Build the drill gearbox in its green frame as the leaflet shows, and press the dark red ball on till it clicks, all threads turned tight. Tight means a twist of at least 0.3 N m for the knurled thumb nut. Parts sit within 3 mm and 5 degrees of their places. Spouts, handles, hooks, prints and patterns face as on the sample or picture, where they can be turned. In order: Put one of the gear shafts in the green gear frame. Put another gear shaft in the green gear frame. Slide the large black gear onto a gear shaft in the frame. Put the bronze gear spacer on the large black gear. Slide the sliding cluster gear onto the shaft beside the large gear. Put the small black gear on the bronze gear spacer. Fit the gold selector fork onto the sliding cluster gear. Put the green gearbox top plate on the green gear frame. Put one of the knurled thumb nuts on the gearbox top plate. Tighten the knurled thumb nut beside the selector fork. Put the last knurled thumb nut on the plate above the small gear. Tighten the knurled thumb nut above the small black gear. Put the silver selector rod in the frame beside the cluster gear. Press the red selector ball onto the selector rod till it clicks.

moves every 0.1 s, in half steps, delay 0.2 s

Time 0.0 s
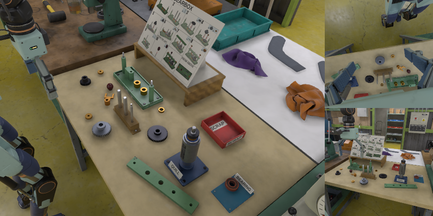C545 R414630401500600500435500576138e336520403

hold
B500498500
B501492500
B502485500
B503478500
B503473500
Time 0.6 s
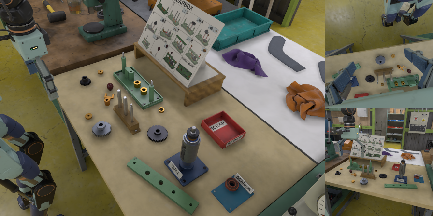C545 R416630399500600500435500576138e338520401

B504469500
B504467500
B504467500
B504469500
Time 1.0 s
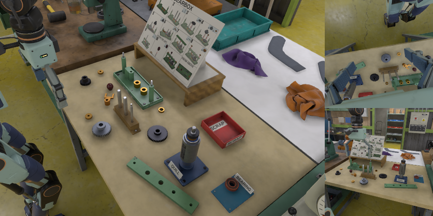C545 R426630390500600500435500576138e348520392

B504473500
B503479500
B502485500
B501492500
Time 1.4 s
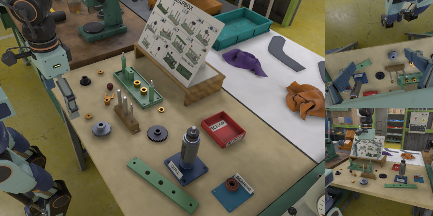C545 R435630382499600500435499576138e357520384

hold
hold
hold
hold
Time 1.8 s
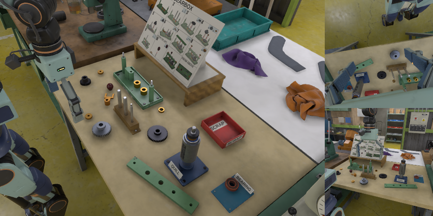C545 R436630380500600500435500576138e358520383

R502502502500500500460
R508508518500504500460
R514516538500508500460
R522522556500516500460e534498522
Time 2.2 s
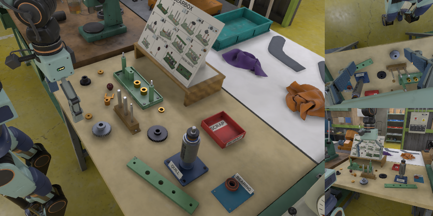C545 R437631382500600500436499577128e360520384

R526526566500522500460e540506490
R530532574500530500460e550512468
R532536580500534500460e560514474
R534536584500536500466
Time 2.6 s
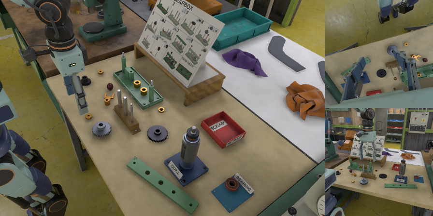C545 R442636395499600500449500586071e368521383

R534534586500538498500
R534534586500538498500
R532534584500538498500
R532536584502538498500
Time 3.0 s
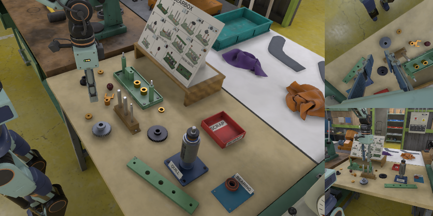C545 R449644413499600499475501597038e384525382

R532534584502538498500
R532534586502538500500
R532534584500536500500e572534530
R530534578500532498500e568538526
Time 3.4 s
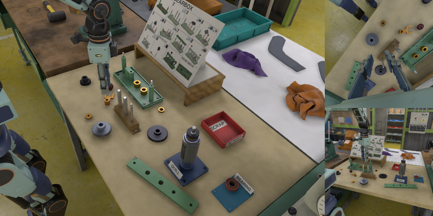C545 R456651431499600500503500600038e400531387

R528534570500524498500e562542516
R518532548502514498500e548536510
R508532524502506498500
R502522508
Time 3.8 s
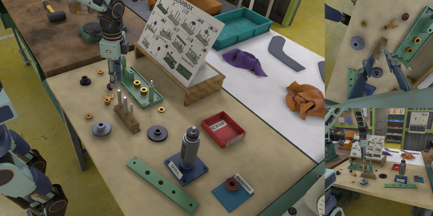C545 R462659446499600499521501598038e414540391

hold
hold
hold
R500512500500502500500e510510492
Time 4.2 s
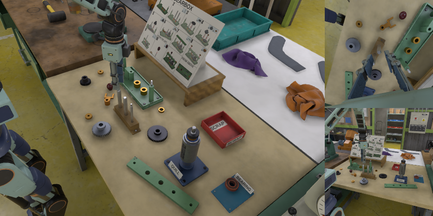C545 R462662447500600500521500598038e416541392

R500526502e520522486
R498538500e524526492
R498544500e522522500
R498544500e524526496
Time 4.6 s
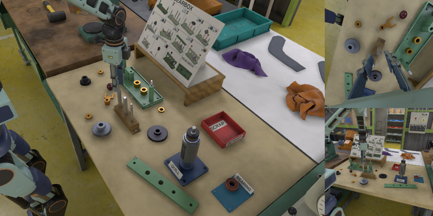C545 R462667447499600500522500597038e419545390

R500540500e526532488
R500530500e520524490
R500522500
hold
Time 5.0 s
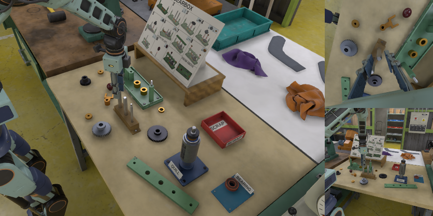C545 R462675447499600500522500597038e424550389

hold
hold
R500500500
R500500500500500500470
hold
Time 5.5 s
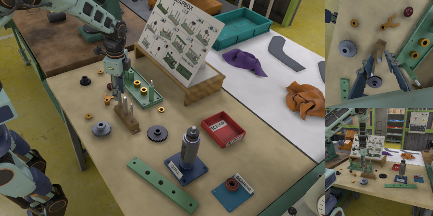C545 R461676447500600500522500597038e425551389

hold
hold
hold
hold
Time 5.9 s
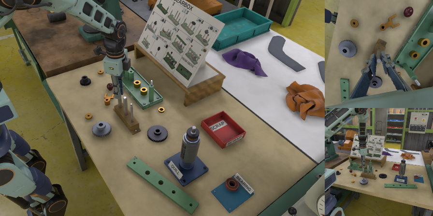C545 R461676447500600500522500597015e425551389

hold
hold
R500498500
R500486500
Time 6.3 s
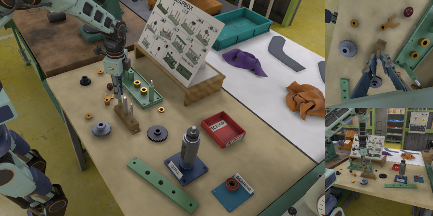C545 R461676447499600500522500597015e425551389

R500468500
R500452500
R502442504
R510444526
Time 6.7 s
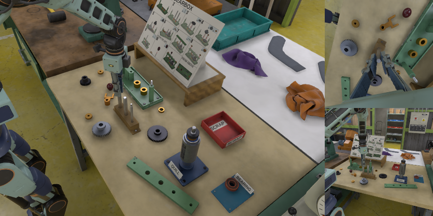C545 R461671447500600500522500597015e422548388

R518456552
R526476576500498500500
R532492586
R532502588
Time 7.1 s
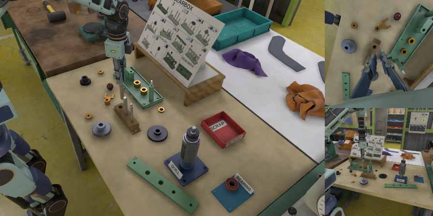C545 R465661457499600499522501598015e423548393

R532502590502498498500
R530502586502496498500e534546558
R530502580e532552550
R526504570e526546548
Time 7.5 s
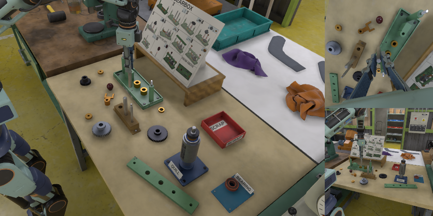C545 R472662476499600499520501598015e431557406

R520510556
R512516534
R506518516e512524510
R502512506
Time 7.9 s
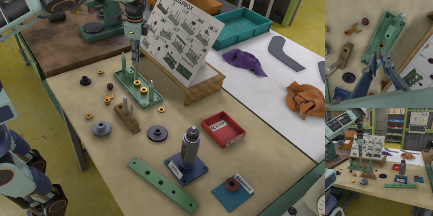C545 R476664488499600500520500598015e436566415

hold
hold
hold
hold
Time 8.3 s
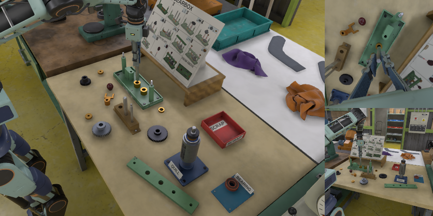C545 R476666489500600500520500598015e437568415

R498502500
R498508500498498500500
R498510500
R498510502500500500500
R500510500
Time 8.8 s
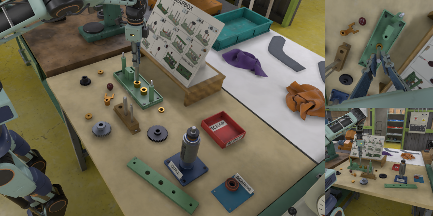C545 R476667489500600499519501598015e437568416

R500510500
R500510500
R500508500
R500508498
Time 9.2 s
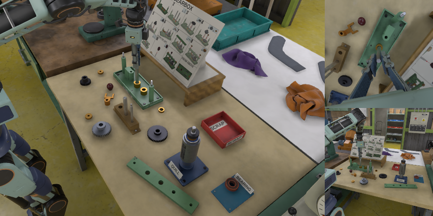C545 R476670489500600500519500598015e438570416

R500510500
R500510500
R500510500
R500508498
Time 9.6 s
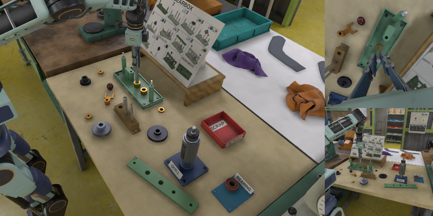C545 R476672489500600500519500598015e438571416

R500510500
R500510500
R500510500
hold
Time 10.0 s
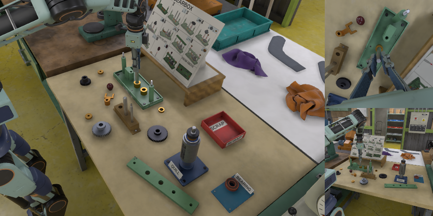C545 R476674489500600500519500598015e439572417

hold
R500498500
hold
hold
hold
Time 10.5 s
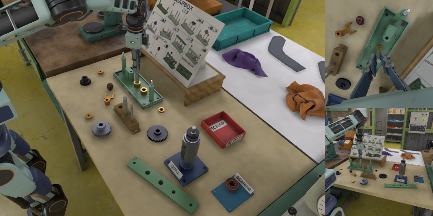C545 R476675489500600500519500598015e439572417

R500500500500500500523
hold
hold
hold
hold
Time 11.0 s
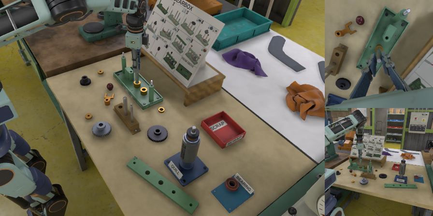C545 R476675489500600500519500598026e439572417

hold
R500494500
R500478498
R498456494
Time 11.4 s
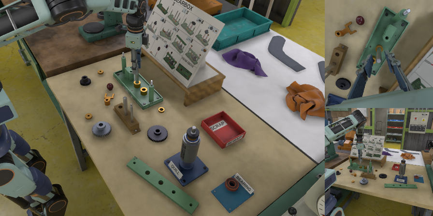C545 R476675489500600500519500598038e439572417

R496438484
R496426468
R492426446500502500500
R488436424
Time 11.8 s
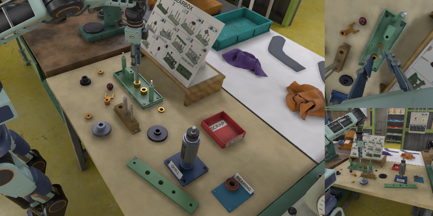C545 R476664487500600500519500598038e436565412

R488454408
R486472402500502502500
R486488396
R486504396
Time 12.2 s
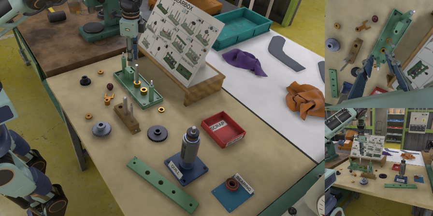C545 R473652470501600500520500598038e428554396

R486518400498502502500
R486528410
R488532422
R492532442500502500500
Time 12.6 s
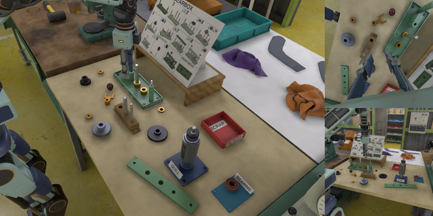C545 R470654448500600500522500598038e421549381

R496530466
R498526484
hold
R500504500
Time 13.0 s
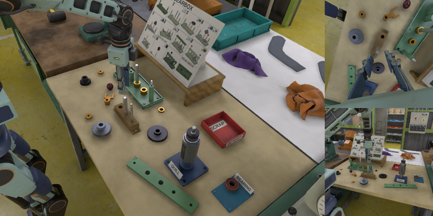C545 R469660437500600500523500597038e420550376

R500500500
hold
R500504500
R500516500
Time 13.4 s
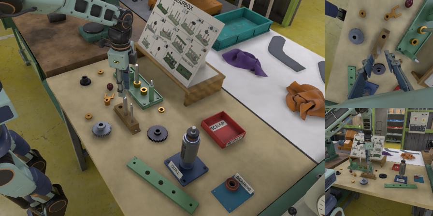C545 R469662437500600500523500597038e420550376

R500530500500498500500
R500542500
R498546500
R500544500
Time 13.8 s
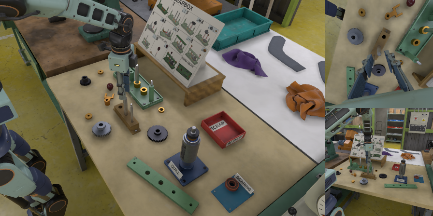C545 R469667437500600500522500598038e423553377

R500538500
R500528500
R498516500
R500508500
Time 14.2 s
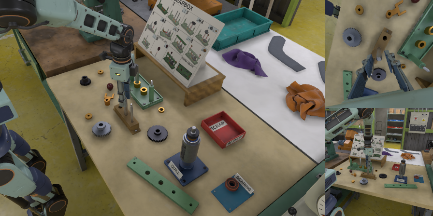C545 R469676437500600500522500598038e426557377

hold
hold
R500498500
hold
R500500500500500500470
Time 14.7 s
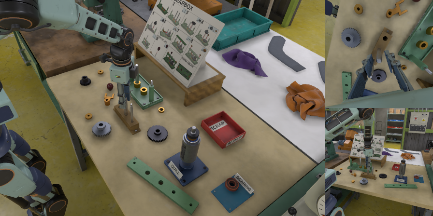C545 R469677437500600500522500598038e426557377

hold
R500500500
hold
hold
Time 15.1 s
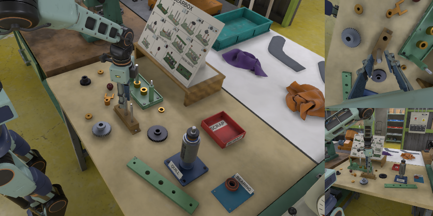C545 R469677437500600500522500598027e426557377

hold
hold
hold
hold
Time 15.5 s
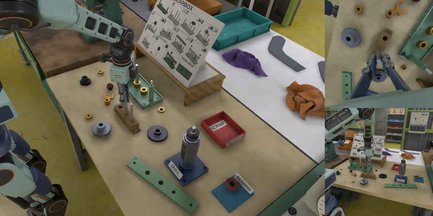C545 R469677437500600500522500598015e426557377

R500488500
R500472500
R500454500
R500442502
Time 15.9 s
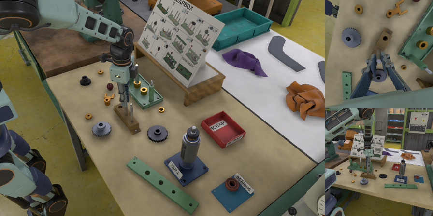C545 R469675437500600500522500598015e425556377

R510442526
R524452558
R536472586498498500500
R540492600
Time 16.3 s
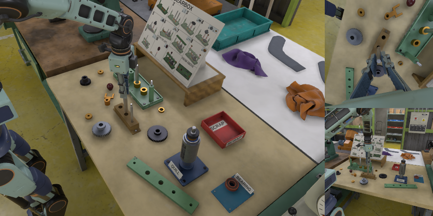C545 R470664440500600500522500598015e424553380

R540502602500498498500
R540504600502496498500
R536504590
R532506578
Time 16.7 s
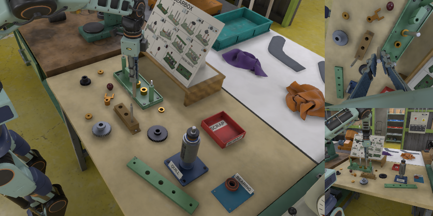C545 R478662461499600499520501598015e433561396

R522514554
R512522528
R506518510
R502506502
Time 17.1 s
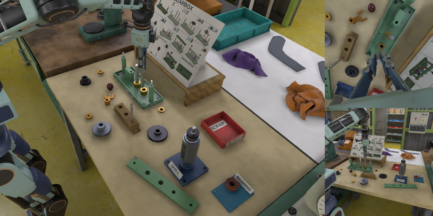C545 R484664476499600499519501598015e438568407

hold
hold
hold
R500502500
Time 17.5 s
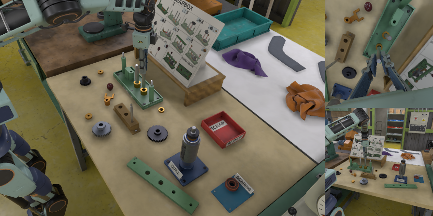C545 R485666477500600500519500598015e438569407

R500506500500498500500
R500510500
R500510500
R500508500
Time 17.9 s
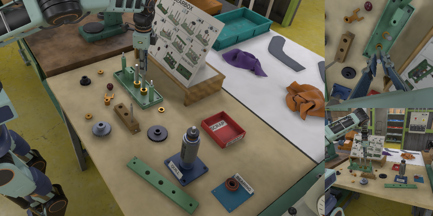C545 R485668477500600500518500598015e438570407

R500508500
R498508500
R498510500
R500510500
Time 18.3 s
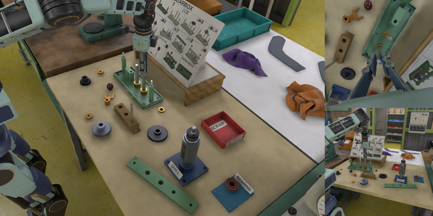C545 R485670477500600500518500598015e439571408

R500510500
R500508500
R500508500
R500508500
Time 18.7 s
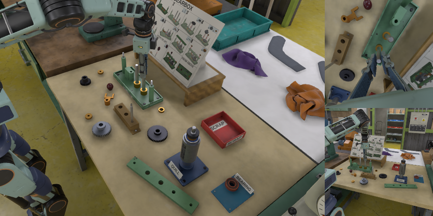C545 R485672477500600500518500598015e439572408

R500510500
R500510500
R500508500
R500504500
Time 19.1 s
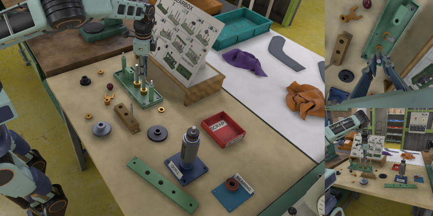C545 R485675477500600500518500598015e440573408

hold
hold
R500504500500500500533
hold
hold
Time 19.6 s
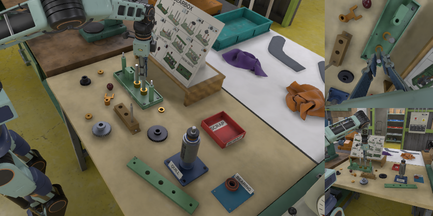C545 R485675477500600500518500598015e440573408

hold
hold
hold
R500492498
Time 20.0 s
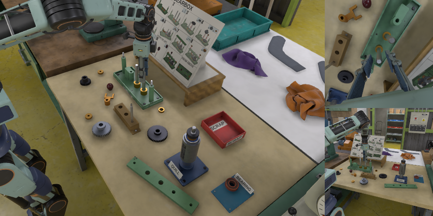C545 R485675477500600500518500598048e440573408

R500474498
R502456492
R506440480
R512440458
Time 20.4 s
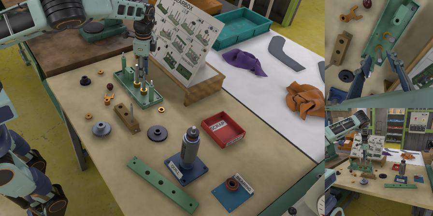C545 R485672477500600500518500598048e439571407

R520456432
R526478412500502502500
R528500404
R528518404
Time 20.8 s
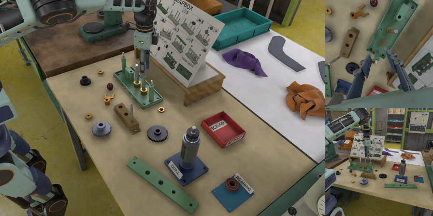C545 R488661466500600500518500598048e436565397

R528532406e494506452
R526542408e498512456
R526550410498502500500
R524556414
